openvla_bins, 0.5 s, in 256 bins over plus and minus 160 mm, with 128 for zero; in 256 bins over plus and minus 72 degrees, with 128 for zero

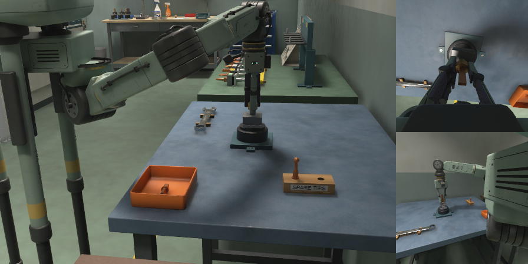R 158 -86 1216, 3 95 32, -4 32 -95, 23. Base. Camera 1292, -2 -95 -32

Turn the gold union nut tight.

128 128 128 130 214 157 1 128 128 128
